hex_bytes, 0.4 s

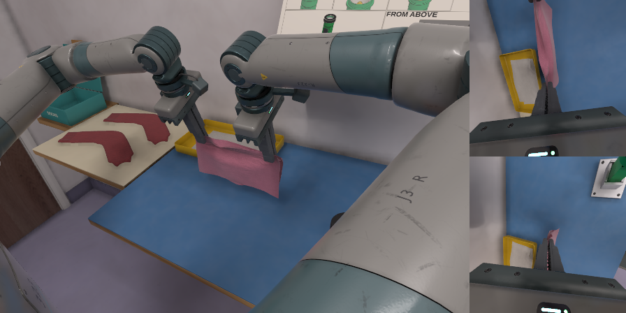R 52 389 544, 16 94 29, -48 33 -81, 3. L -116 389 643, 17 94 29, -47 33 -82, 3. Base. Camera 560, -4 58 81, 100 8 0

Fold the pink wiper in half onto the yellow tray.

4904A091598C7F87ECFFF4944A79099957FE7ECFFF800800800
